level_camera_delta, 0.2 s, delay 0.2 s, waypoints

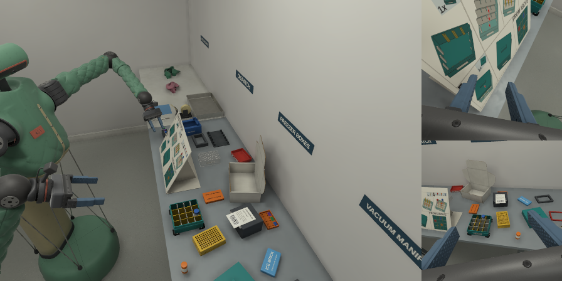R -356 584 546, 80 43 41, 51 -13 -85, 110. L -328 862 1320, 41 71 -57, -81 0 -59, 46. Base. Camera 1042, 0 59 81, 100 0 0

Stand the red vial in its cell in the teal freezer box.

R500501500 L512547587500499500500 B500499500
